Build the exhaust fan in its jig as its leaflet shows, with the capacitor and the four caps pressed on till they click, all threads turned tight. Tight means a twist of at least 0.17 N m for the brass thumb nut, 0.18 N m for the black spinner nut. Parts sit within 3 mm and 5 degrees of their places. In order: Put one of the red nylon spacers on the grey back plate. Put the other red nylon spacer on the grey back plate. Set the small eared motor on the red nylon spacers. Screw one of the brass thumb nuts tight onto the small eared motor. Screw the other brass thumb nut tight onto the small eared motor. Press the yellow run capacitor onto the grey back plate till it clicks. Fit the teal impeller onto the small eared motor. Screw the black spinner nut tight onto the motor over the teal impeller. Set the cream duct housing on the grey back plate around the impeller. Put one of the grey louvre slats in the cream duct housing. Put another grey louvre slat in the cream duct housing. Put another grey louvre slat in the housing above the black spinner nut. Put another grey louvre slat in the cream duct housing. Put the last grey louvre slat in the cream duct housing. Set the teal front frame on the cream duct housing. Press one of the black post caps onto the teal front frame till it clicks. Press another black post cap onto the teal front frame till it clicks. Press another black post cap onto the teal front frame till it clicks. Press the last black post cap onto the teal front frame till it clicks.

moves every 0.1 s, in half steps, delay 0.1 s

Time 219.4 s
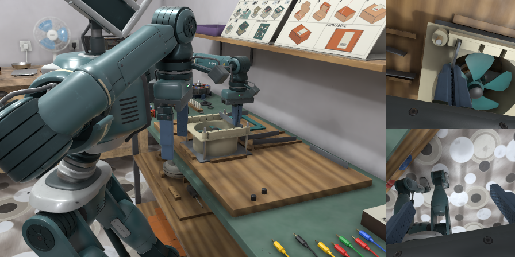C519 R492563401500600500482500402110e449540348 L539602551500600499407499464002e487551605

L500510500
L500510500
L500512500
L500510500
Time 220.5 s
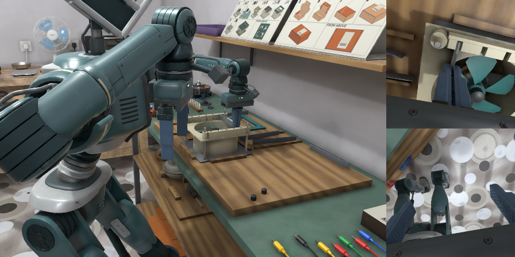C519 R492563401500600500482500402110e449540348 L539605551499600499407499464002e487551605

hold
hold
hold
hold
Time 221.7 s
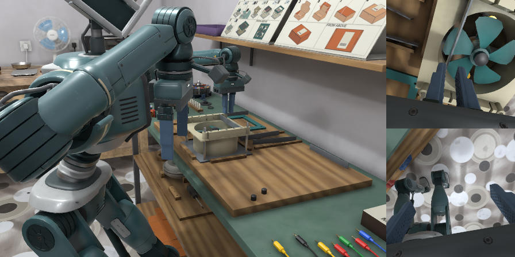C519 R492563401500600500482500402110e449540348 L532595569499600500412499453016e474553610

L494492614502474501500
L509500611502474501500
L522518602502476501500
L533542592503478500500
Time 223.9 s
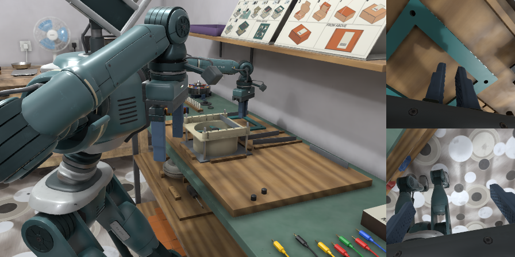C519 R488563399500600500477500403110e443540348 L557614612500600500435500424016e482554607

B499500437
B499500430
B499500425
B499500422
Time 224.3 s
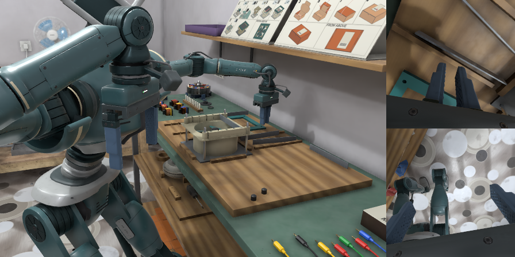C519 R472563390500600500461500408110e418540347 L578614588500600500422500437016e503554596

B498500421
B498500422
B498500425
B499501431
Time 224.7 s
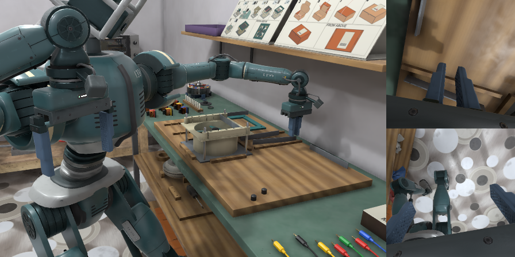C519 R449563383500600500441500420110e387540354 L598614551500600500410500456016e527554576

B499501438
B499500447
B499500457
B500500469
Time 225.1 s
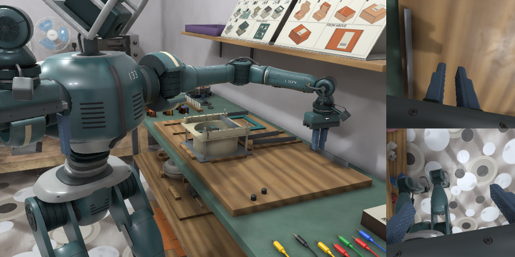C519 R430563381501600500427500432110e364540364 L607614519500600500403500474016e543554557

B500500481
hold
hold
hold
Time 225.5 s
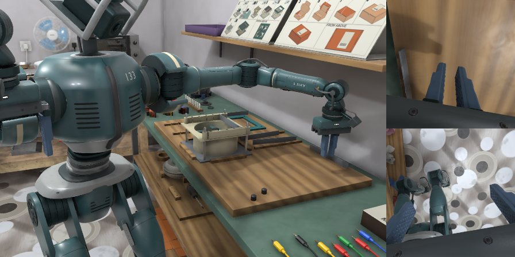C519 R423563381501600500422500437110e357540369 L609614507500600500402500480016e547554549

hold
hold
L512502510500496500500
L526504525500492500500
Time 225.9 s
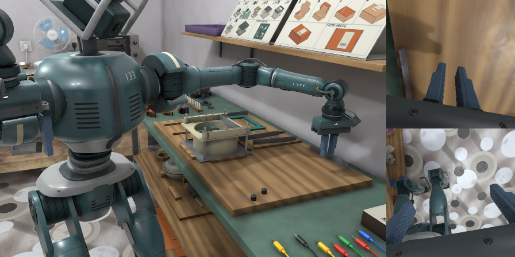C519 R424563381500600500423500437110e357540369 L609614508500600500402500480016e547554550

L545506540500486500500
L556506552500482500500
L557506550501482498500
L550508544501486498500
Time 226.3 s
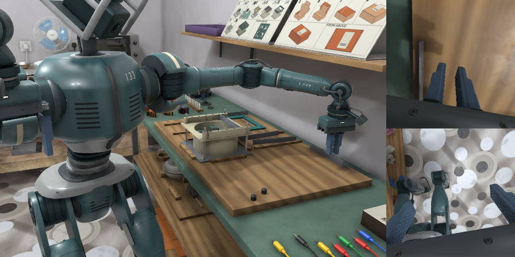C519 R424563382500600500423500437110e357540369 L618615515499600500404499471016e549555545

L536510532501490498500
L523512522501494498500
L512506510501496498500
hold
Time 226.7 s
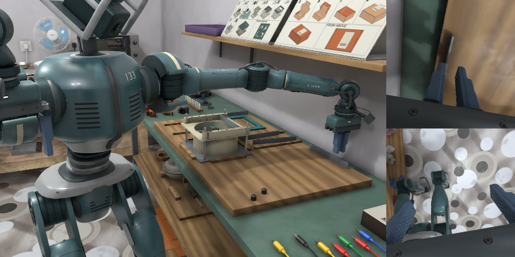C519 R424563382500600500423500437110e357540369 L626617522500600500407500463016e553556538

L500500500
hold
L500502500
L502514501499500502500
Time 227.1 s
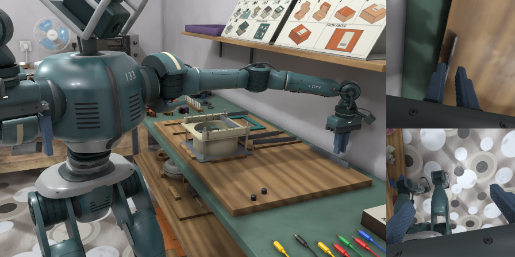C519 R424563382500600500422500437110e357540369 L626617523500600500407500463016e553556538

L502526501
L502534501499502502500
L500534500
L500526500
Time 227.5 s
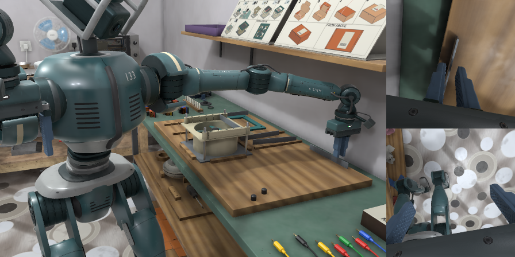C519 R424563382500600500423500437110e357540369 L627622523499600500407499463016e554557536

L500518500
L500510500
hold
hold
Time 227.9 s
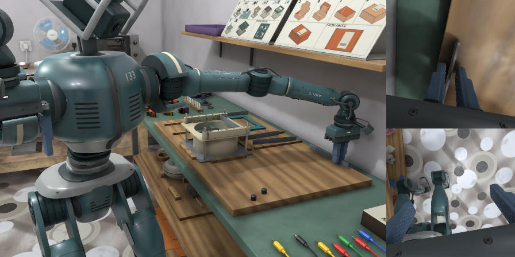C519 R424563382500600500423500437110e357540369 L627626523499600499407499463016e554559535

L500500500500500500484
hold
hold
hold
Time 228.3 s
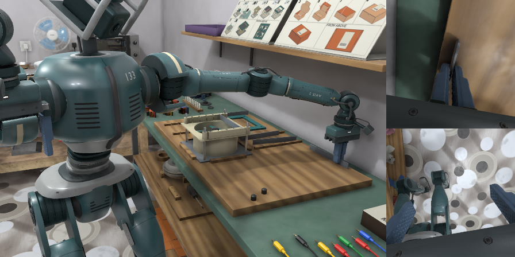C519 R424563382500600500423500437110e357540369 L627626523499600499407499463003e554559535

L498498499
L492486494
L484474484500502500500
L466470466498506499500
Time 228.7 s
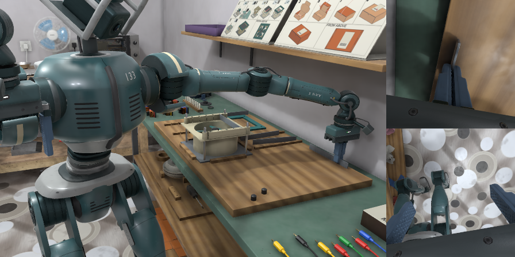C519 R424563381500600500423500437110e357540369 L626626522499600499407499463002e554558536

L445474447498510499500
L433478437500510500500
L430480434499510502500
L430480431499512502500
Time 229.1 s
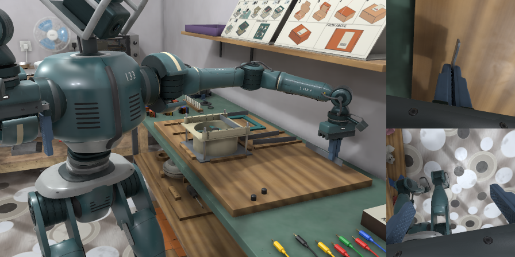C519 R424563382500600500423500437110e357540369 L616620513500600499405500469002e549556546

L427480432499512502500
L427480432500512503500
L428480433499512502500
L436482439499510502500
